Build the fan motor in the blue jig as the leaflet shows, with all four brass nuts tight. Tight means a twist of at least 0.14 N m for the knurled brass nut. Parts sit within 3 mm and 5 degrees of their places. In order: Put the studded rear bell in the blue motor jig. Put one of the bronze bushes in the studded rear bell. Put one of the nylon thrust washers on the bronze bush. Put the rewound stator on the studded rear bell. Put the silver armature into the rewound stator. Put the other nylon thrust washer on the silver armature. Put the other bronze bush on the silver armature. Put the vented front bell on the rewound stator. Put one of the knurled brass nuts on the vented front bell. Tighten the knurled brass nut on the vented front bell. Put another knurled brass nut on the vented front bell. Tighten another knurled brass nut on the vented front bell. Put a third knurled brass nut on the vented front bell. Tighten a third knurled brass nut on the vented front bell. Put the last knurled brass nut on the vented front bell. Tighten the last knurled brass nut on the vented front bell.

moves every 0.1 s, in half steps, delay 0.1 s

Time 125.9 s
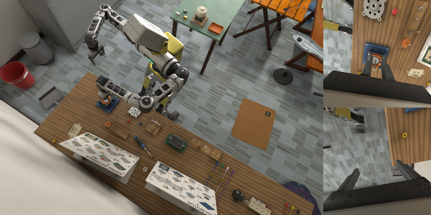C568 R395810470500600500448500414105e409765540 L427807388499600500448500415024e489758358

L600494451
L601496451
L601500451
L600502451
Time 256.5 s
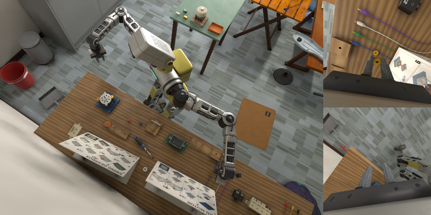C568 R399810467500600500591500542030e440759527 L596824270501600499472499404021e609768342

L401498563501466502500e512504528
Re500492500 L403498563501466502500e506502519
L404500565503466501500e503506509
L401498563501466502500e501500502
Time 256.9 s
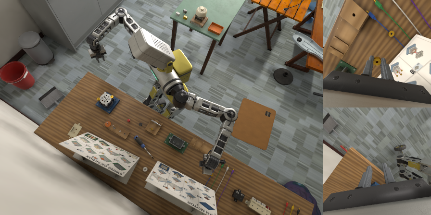C568 R399810467500600500591500542030e440758527 L576823283501600499496499400021e610769346

L401500563501466502500e497506492
L401498563501466502500e491508480
L401498563503466501500
L401498563503466501500
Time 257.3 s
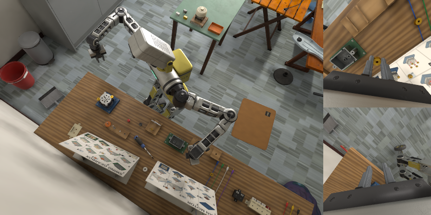C568 R399810467500600500591500542030e440758527 L558823294501600499518499402021e610770344

L403498563501466502500e474504448
L403498563501466502500
L402498561501466502500
L403498563503466501500
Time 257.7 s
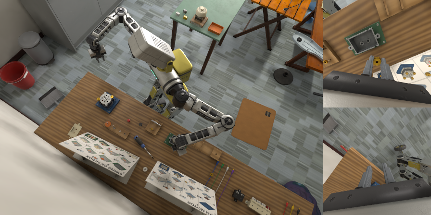C568 R399810467500600500591500542030e440758527 L535822309501600499544499410021e602769329

L405496562501466502500
L405496562501464502500
L404496560500464500500
L404496560500466500500
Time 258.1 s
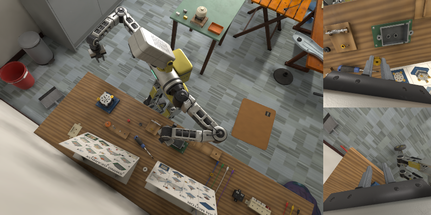C568 R399810467500600500591500542030e440758527 L517822321500600500563500422021e588767314

L403498563501466502500
L403498563503466501500
Re502500499 L405496562503466501500e350482464
L404496560500466500500
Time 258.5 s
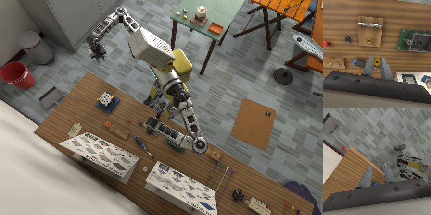C568 R399810467500600500591500542030e440758527 L493821336501600500582500442021e551763297

L404496560498466501500
L403496563501466502500
L405496562501466502500
L405496562501466502500e383488534
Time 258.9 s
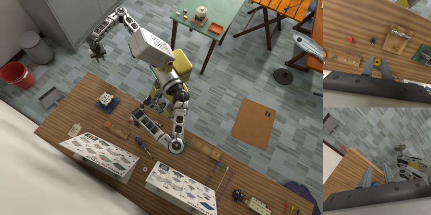C568 R399810467500600500591500542030e440758527 L473820349501600500593499465021e521761299

L405496562501466502500
L405496562501466502500
L403496563501466502500
L404496560500466500500
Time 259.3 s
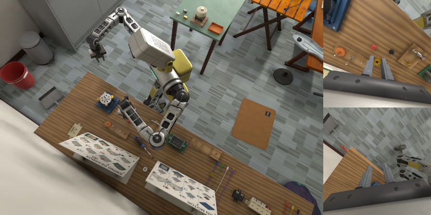C568 R399810467500600500591500542030e440758527 L455820360500600500599500486021e503760307

L404496560500466500500
L404498560501466502500
L404498560499468503500
L406502558499468503500
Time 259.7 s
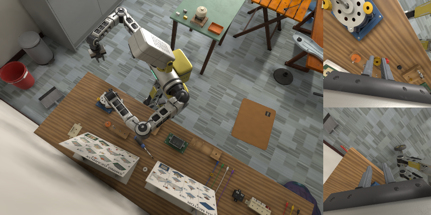C568 R399810467500600500591500542030e440758527 L435819374501600500599499511021e485760322

L411510556501470502500
L430516543501476502500
L452518527501484502500
L476510510501492502500
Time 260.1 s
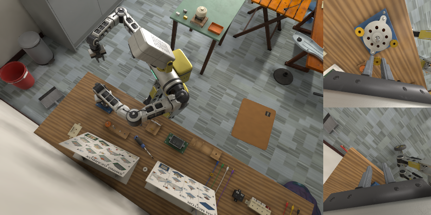C568 R399810467500600500591500542030e440758527 L416821386501600500594499533021e472763343

L492504501
hold
hold
L501506496
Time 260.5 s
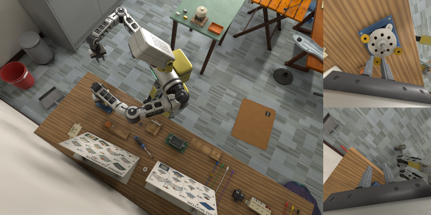C568 R399810467500600500591500542030e440758527 L414822387500600500594500535021e471763344

L501514491
L502516493
L501514496
L499510498
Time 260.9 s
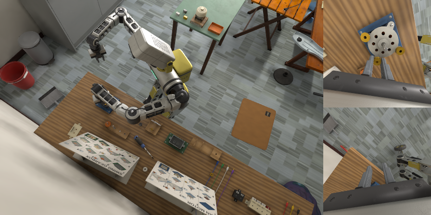C568 R399810467500600500591500542030e440758527 L414825386500600500594500535021e472764343

L499510498
hold
L500504500500508500500
L500504500500548500500
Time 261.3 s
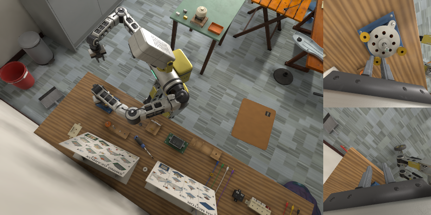C568 R399810467500600500591500542030e440758527 L414826385500600500594500535021e471765343

L500504500500590500500
L500504500500612500500
L500504500500616500500
L500504500500616500500
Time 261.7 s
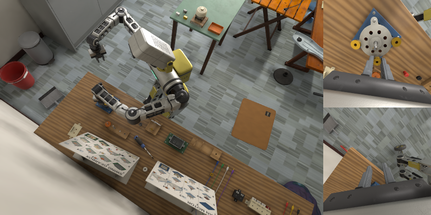C568 R399810467500600500591500542030e440758527 L414826385500600500598500482021e471765343

L500504500500618500500
L500504500500618500500
L498504501500618500500
L498504501500618500500
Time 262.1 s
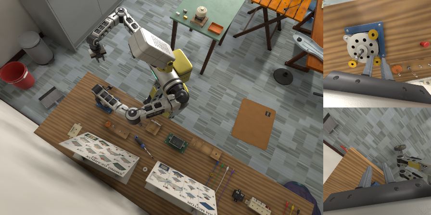C568 R399810467500600500591500542030e440758527 L414826385500600500551500414021e472766343

L498504501500616500500
L498504501500616500500
L499504503500618500500
L499504503500618500500
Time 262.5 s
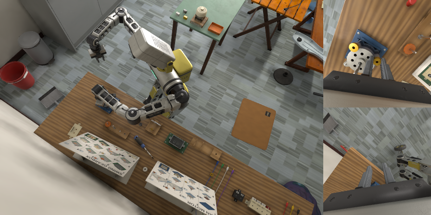C568 R399810467500600500591500542030e440758527 L414826385500600500469500405021e472766343

L499504503500618500500
L499504503500618500500
L499504503500618500500
L499504503500618500500
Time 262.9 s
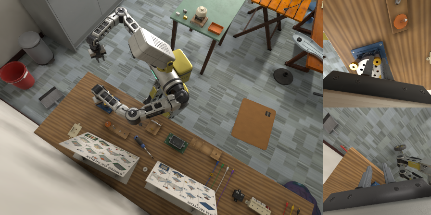C568 R399810467500600500591500542030e440758527 L414826385500600500408500461021e472766343

L499504503500616500500
L501504502500616500500
L501504502500618500500
L501504502500618500500
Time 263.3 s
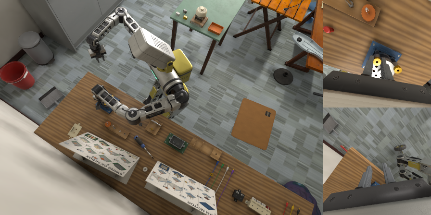C568 R399810467500600500591500542030e440758527 L414826385500600500410500543021e472766342

L501504502500618500500
L501504502500618500500
L501504502499618498500
L501504502500618500500
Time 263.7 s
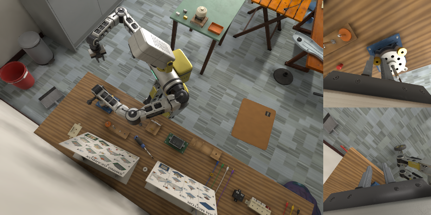C568 R399810467500600500591500542030e440758527 L414826385500600500473500596021e472767342

L501504502500610500500
L501504502500570500500
hold
hold
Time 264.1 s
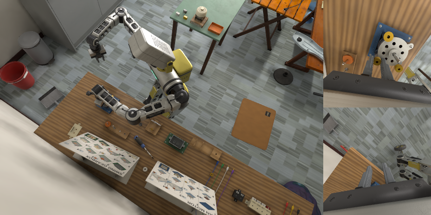C568 R399810467500600500591500542030e440758527 L414826385500600500543500590021e472767342

L501504502500502500500
hold
hold
L501504502500500500510
L501504502500500500507
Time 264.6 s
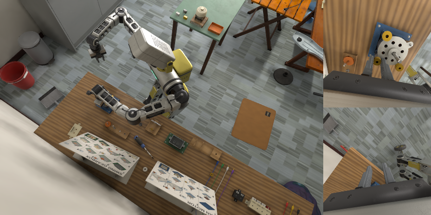C568 R399810467500600500591500542030e440758527 L414826385500600500545500589023e472767342

L500502500500492500500
L500500500500450500500
L500498500500406500500
L500498500500384500500
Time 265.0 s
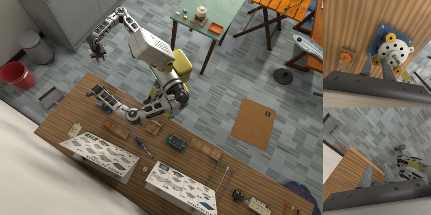C568 R399810467500600500591500542030e440758527 L414827386500600500522500598028e472767342

L500500500500380500500
L500500500500378500500
L499500498500378500500
L499500498500378500500
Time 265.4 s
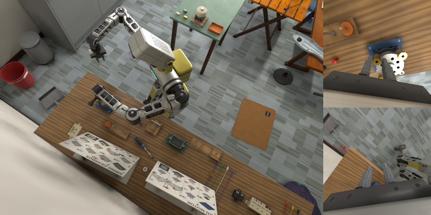C568 R399810467500600500591500542030e440758527 L414827385500600500430500571028e472767343

L500500500500378500500
L501500502500378500500
L500500500500380500500
L500500500500380500500
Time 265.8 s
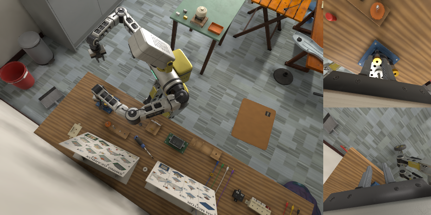C568 R399810467500600500591500542030e440758527 L414827386500600500400500501028e471767343

L500498500501378502500
L500498500501378502500
L499500498500378500500
L500500500500378500500
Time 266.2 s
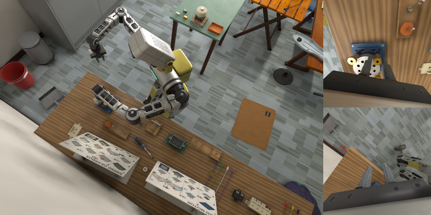C568 R399810467500600500591500542030e440758527 L414826385500600500446500416028e472766343

L500500500500378500500
L500500500500380500500
L500500500500380500500
L500500500500378500500e500492500
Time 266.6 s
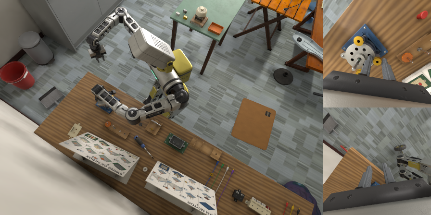C568 R399810467500600500591500542030e440758527 L414826385500600500520500402028e471766343

L500500500500378500500
L500500500500378500500
L501502502500378500500
L500500500500378500500
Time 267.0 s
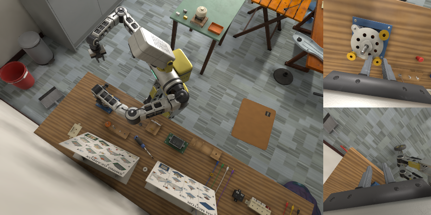C568 R399810467500600500591500542030e440758527 L414826385500600500594500465028e471765343

L500500500500380500500
L500500500500380500500
L500500500500386500472
L500498500500428500500
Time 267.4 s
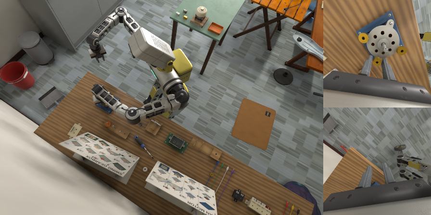C568 R399810467500600500591500542030e440758527 L414826385500600500592500540028e471765343

L500498500500472500500
hold
L502500499500508500500
L502500499500552500500
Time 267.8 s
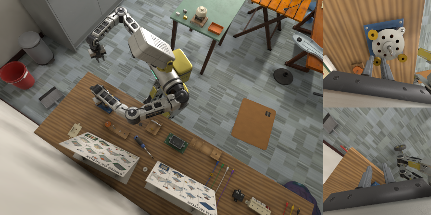C568 R399810467500600500591500542030e440758527 L414826385500600500582500558021e471765343

L500500500500596500500
L500500500500618500500
L500500500500620500500
L500498500500620500500
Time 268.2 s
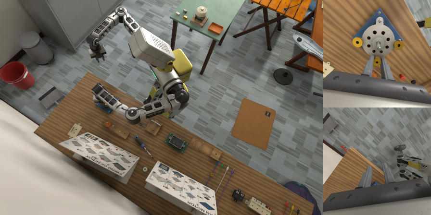C568 R399810467500600500591500542030e440758527 L414826385500600500600500495021e471765343

L500498500500622500500
L500498500500622500500
L500498500500622500500
L498498501500622500500
